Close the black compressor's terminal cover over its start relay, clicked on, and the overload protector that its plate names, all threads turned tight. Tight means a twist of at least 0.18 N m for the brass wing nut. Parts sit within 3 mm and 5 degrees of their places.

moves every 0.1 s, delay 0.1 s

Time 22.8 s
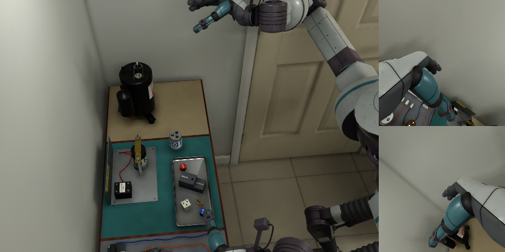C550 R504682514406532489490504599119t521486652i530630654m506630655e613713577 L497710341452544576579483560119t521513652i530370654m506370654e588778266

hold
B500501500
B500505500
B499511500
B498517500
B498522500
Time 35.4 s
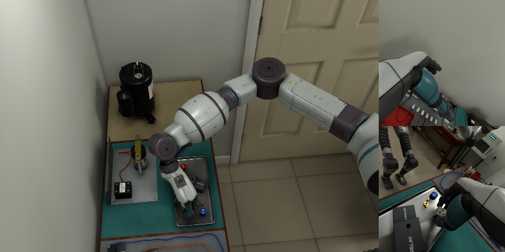C550 R494808412500600500547500412026t521533653i534579655m509579654e568734494 L502710288452544576579483559119t521513652i530370654m506370654e592778213

Rt503533488i498487495m499487494
Rt504536486i498484494m499485493
Rt504536486i497482493m499482492
Rt504534487
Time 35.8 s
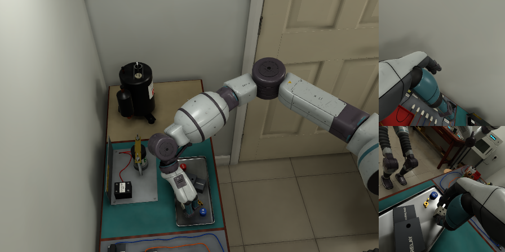C550 R494808412500600500547500412022t522537653i533579654m509579654e568734494 L502710288452544576579483559119t521513652i530370654m506370654e592778213

Ri498481494
hold
hold
R500490500
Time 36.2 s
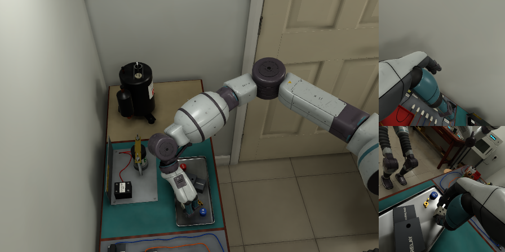C550 R494808412500600500547500412022t522537653i534579654m509579654e568734494 L502711288452544576579483560119t521513652i530370654m506370654e592778213

R500479500
R499466502500502500500
R498457504501504500500
R496450510501511500500
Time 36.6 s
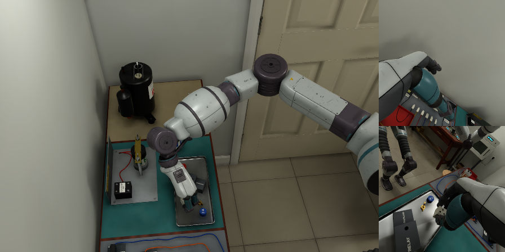C550 R494795413500600500545501411022t522537653i534579654m509579654e569729496 L502711288452544576579483559119t521513652i530370654m506370654e592778213

R494447515500518499500
R492447523499522499500e522482518
R489450528500523500500e523486518
R487454533500524500500e522484516
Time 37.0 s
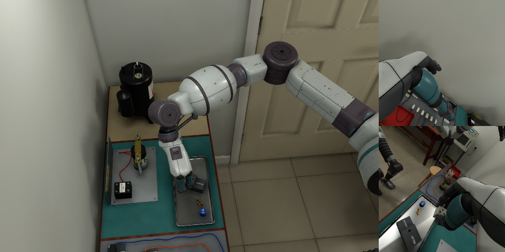C550 R491773422500600500517500401022t522537653i534579654m509579654e577720502 L502710288452544576579483559119t521513652i530370654m506370654e593778213

R485457536500524500500e521483514
R484460539500523501500e520486513
R483464542500523501500e519490512
R482467545500523500500
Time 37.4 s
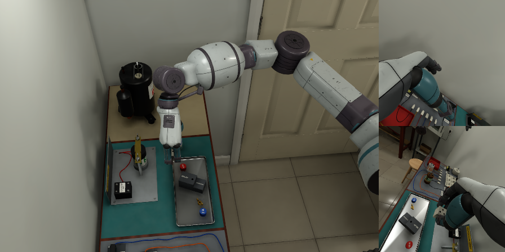C550 R484756438500600500482500402022t522537653i534579654m509579654e586714508 L502710288452544576579483559119t521513652i530370654m506370654e593778213

R481470547501523500500
R481472548501523501500
R481475548501523501500
R480478550501523501500
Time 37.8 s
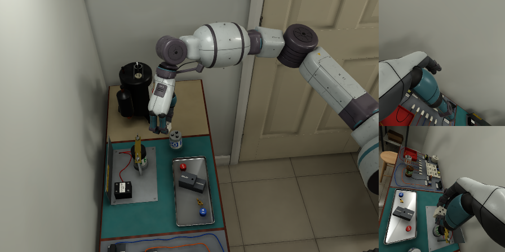C550 R475742462501600500446500416022t522537653i534579654m509579654e591710510 L502710288452544576579483559119t521513652i530370654m506370654e593778213

R479480551501523501500e506494502
R479482552501523501500e504495501
R479485552501523500500e502495499
R478487552501523501500
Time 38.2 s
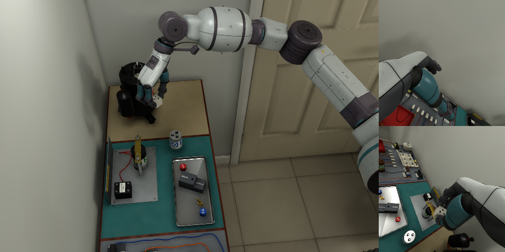C550 R468736481501600500424500435022t522537653i534579654m509579654e593707511 L502710288452544576579483560119t521513652i530370654m506370654e593777213

R478489553501524501500
R478493554501524501500
R478495553502523500500
R478498551502521500500
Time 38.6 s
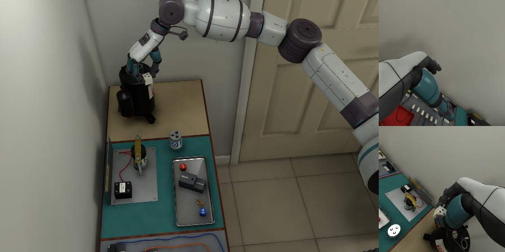C550 R458732507501600499405501469022t522537653i534579654m509579654e590704508 L502710288452544576579483560119t521513652i530370654m506370654e593777213

R480500546502520501500
R483504540502516501500
R486505532502510501500
R490505523502505501500
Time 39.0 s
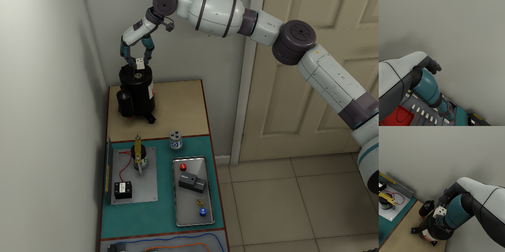C550 R452733522501600499401500488022t522537653i534579654m509579654e583703503 L502710288452544576579483560119t521513652i530370654m506370654e593777213

R493505516
R496503508501500500500
hold
hold
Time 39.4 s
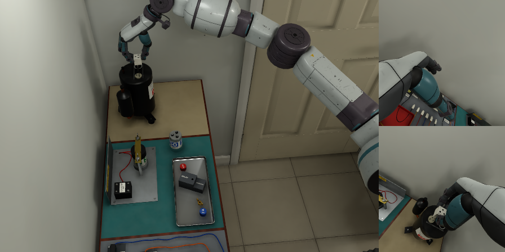C550 R450734526500600500401500489022t522537653i534579654m509579654e580704500 L502711288452544576579483560119t521513652i530370654m506370654e593777213

hold
R496501502500501501500
R493504504500502501500
R494508503
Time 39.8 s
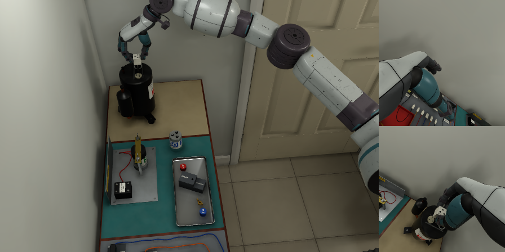C550 R448735527500600500400500491022t522537653i534579654m509579654e579704499 L502710288452544576579483560119t521513652i530370654m506370654e593777213

R497512501
R499518500
R501523501500501500500
R501522501
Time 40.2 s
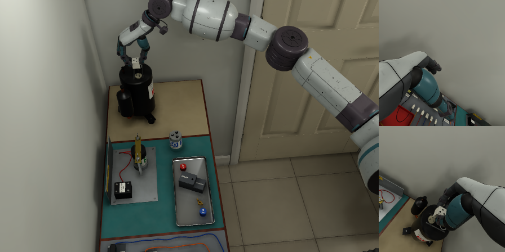C550 R448742527500600500400500492022t522537653i534579654m509579654e580707501 L502710288452544576579483559119t521513652i530370654m506370654e593777213

R500518500
R499512499
R500508500
hold
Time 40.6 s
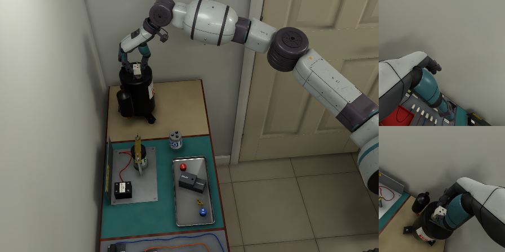C550 R448748527500600500400500492022t522537653i534579654m509579654e581709503 L502711288452544576579483559119t521513652i530370654m506370654e593777213

hold
R500500500
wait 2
R500503500t505535487
R500506500
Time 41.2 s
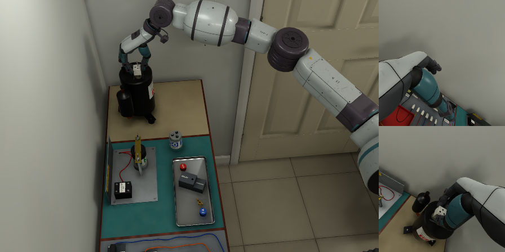C550 R448749527500600500400500492022t522537653i534579654m509579654e581710503 L502711288452544576579483559119t521513652i530370654m506370654e593777213

R500507500500499500500
R500506500
hold
R500501500
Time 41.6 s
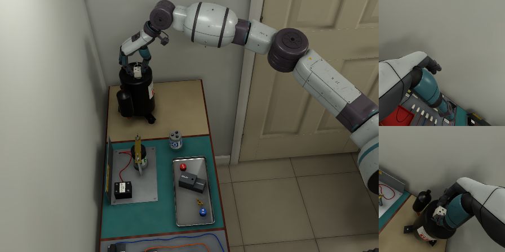C550 R448751527500600500400500491022t522537653i534579654m509579654e582711504 L502711288452544576579483559119t521513652i530370654m506370654e593777213

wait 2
R500501500
R500503500
R500505500
R500507500
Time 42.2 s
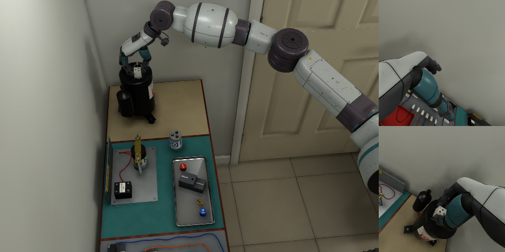C550 R448751527499600500400499491022t522537653i534579654m509579654e582711504 L502710288452544576579483559119t521513652i530370654m506370654e593777213

R499509500
R499511500
R499514500
R499516501
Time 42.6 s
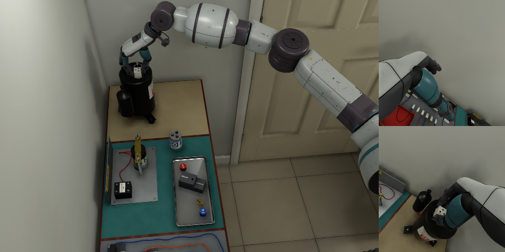C550 R448752527499600500400499491022t522537653i534579654m509579654e582711504 L502710288452544576579483559119t521513652i530370654m506370654e593777213

R499518501t504535486i497482494m499483493
R499520501
R499522501
R499524501
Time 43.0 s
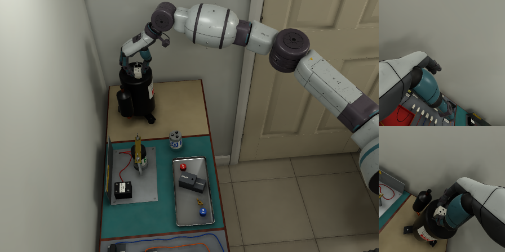C550 R448752527498600500400498491021t521537652i533579654m509579654e582712504 L503710287452544576579483559119t521513652i530370654m506370654e593777213

R498526501
R498529501500500498500
R498504501500500499500
hold
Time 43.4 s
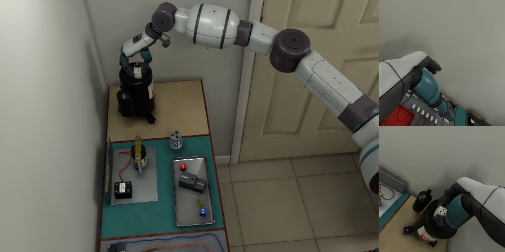C550 R448752527497600500400497492021t521538652i533579654m509579654e582712504 L503710287452544576579483559119t521513652i530370654m506370654e593778213

hold
R499505500 L500500500
hold
hold
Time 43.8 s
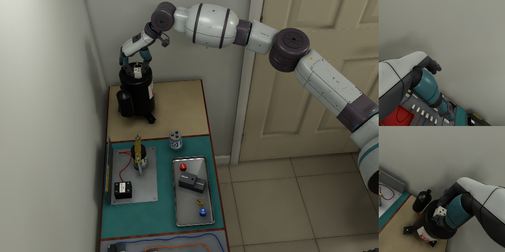C550 R448752527498600500400498492022t521536653i534578654m509578654e582711504 L502710288452544576579483559119t521513652i530370654m506370654e593778213

R499501501
hold
R499502500
hold
R500500500
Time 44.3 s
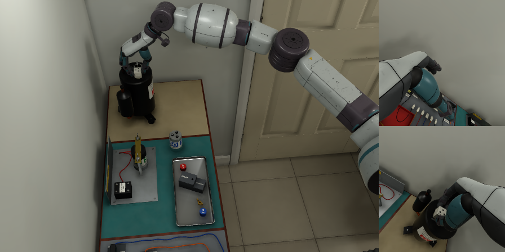C550 R448752527498600500400498492022t522536653i534578654m509578654e582711504 L502710288452544576579483559119t521513652i530370654m506370654e593778213

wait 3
Rt503526492i498488496m499488495
Rt501508498i499496499m500496499
Rt500499500i500501500m500501500
hold
Ri500501500m500501500
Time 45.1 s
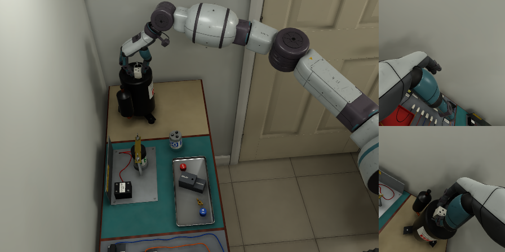C550 R448752527498600500400498491025t521534653i533580655m509580654e583711504 L502711288452544576579483559119t521513652i530370654m506370654e593778213

Rt500500499
Rt500497500i500503500m500503500
Rt500494500i500507500m500507500
hold
Rt500497501i500504500m500504500
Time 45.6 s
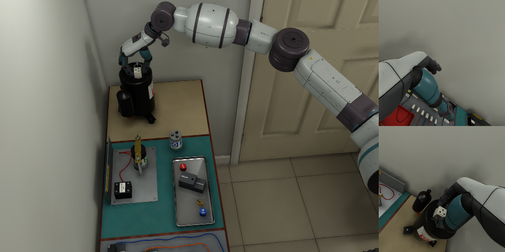C550 R448752527498600500400498492037t521529653i534586655m509586654e583711505 L502711288452544576579483559119t521513652i530370654m506370654e593778213

Rt500500501
R499495500500500499500
R499489500t500501500
R499480499
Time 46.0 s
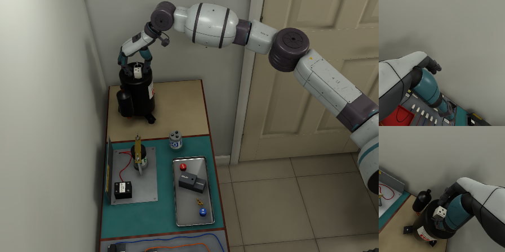C550 R448751527499600500400499492038t521529654i534587655m509587654e581710503 L502711288452544576579483560119t521513652i530370654m506370654e593778213

R500475500
R501477500
R500484500
R500493500
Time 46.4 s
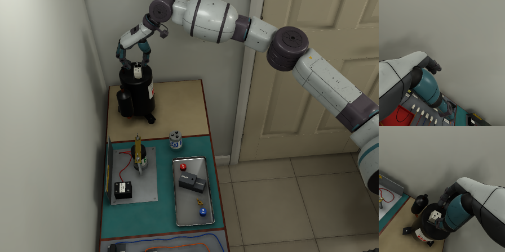C550 R448741527499600500400499492038t521529653i534587655m509587654e580706501 L502711288452544576579483559119t521513652i530370654m506370654e593778213

hold
hold
hold
hold
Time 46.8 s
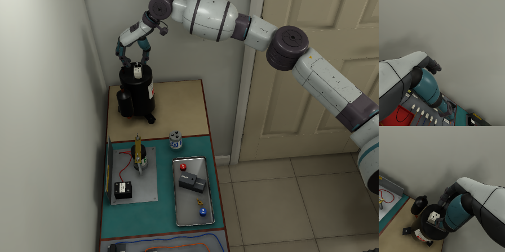C550 R448740527499600500400499492038t521529653i534587655m509587654e580706501 L502711288452544576579483559119t521513652i530370654m506370654e593778213

Rt500494501i499507502m500494497
Rt500481502i496522503m498479482
Rt500467501i491534500m498471462
Rt500465498i492532497m500476450
Rt500475496i492521495m501488459
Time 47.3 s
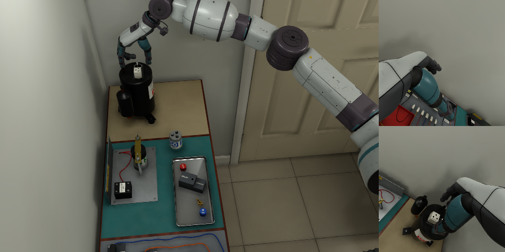C550 R448740527499600500400499492075t521494654i525624655m507556608e580706501 L502711288452544576579483559119t521513652i530370654m506370654e593778213

Rm501496481
Rm501498492
Rm500500496
hold
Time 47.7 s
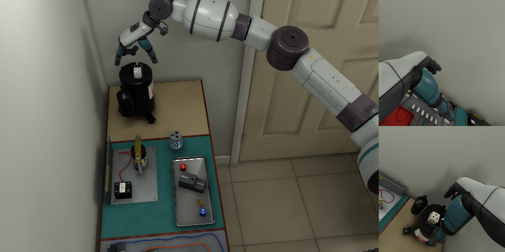C550 R448740527499600500400499492084t521487652i522629653m508554594e580706501 L502711288452544576579483559119t521513652i530370654m506370654e593778213

Rm500501498
hold
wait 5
R501488498t500507502i499491502
R505476493t500511502i499488502
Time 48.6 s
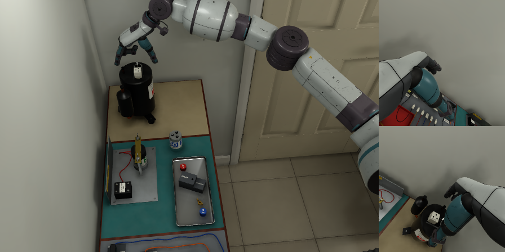C550 R448737527499600500400499492080t521490653i521624654m508554593e580705500 L502711288452544576579483560119t521513652i530370654m506370654e593778213

R516472480499503500500t500513501i500486501
R527478469497507499500t500512500i500489500
R535491463494511500500t500509500i500490500
R538504460492513500500t500509500i500490500
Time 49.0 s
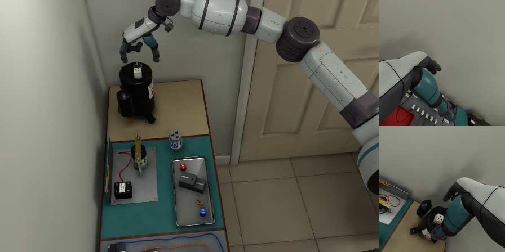C550 R457730515499600496400499501059t521503653i521611654m508554593e594701509 L502711288452544576579483559119t521513652i530370654m506370654e593778213

R538516459490515500500t500510500i500489500
R537522459490516501500t500510500i500489500e542516526
R537527460490516501500t500510500i500489500e540524524
R537531461490516501500t500509500i501489500
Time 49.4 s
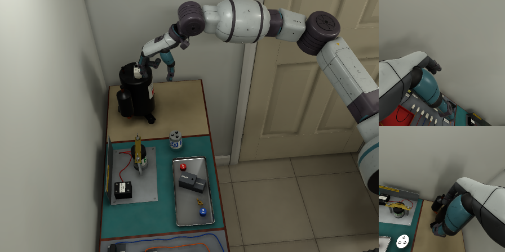C550 R475740495494598483404499527039t521516654i521596655m508554593e612707520 L502711288452544576579483559119t521513652i530370654m506370654e593778213

R535535462490516502500t500509500i501494500
R533537463491516503500t500509500i500495500
R531540465491516503500t500500499
R529543466491516503500t501510498i502486498m500500498
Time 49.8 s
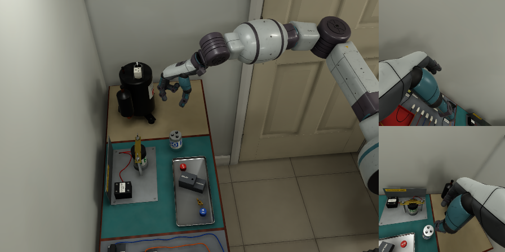C550 R488756479483595473413499549028t521523653i522589655m508554593e625717527 L502711288452544576579483559119t521513652i530370654m506370654e593778213

R526547468491516504500t500501500i500498500m500500501
R523549469492516504500t500503500i500500501m500500501
R519552471493516505500t500503500i500498500m500500501
R515553473493516505500t501516497i502484496m500500496
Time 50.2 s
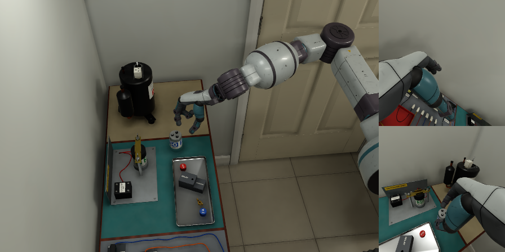C550 R497777466469590469427499569020t522529653i523584655m508554593e630724529 L502711288452544576579483559119t521513652i530370654m506370654e593778213

R510553478493515505500t500501501i500501500m500501500e490509499
R505550482494514505500m500500501
R501544486496511505500
R498536489497507503500
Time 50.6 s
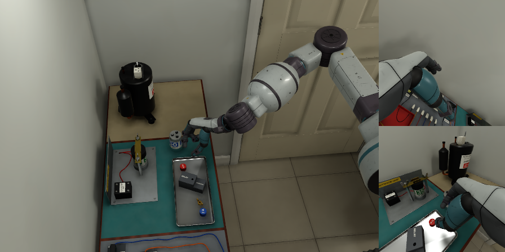C550 R498796459457585469441499581021t521529654i523586655m509554593e624727527 L502711288452544576579483560119t521513652i530370654m506370654e593777213

R497526494498504501500t500499500
R497518496
R498510499
hold
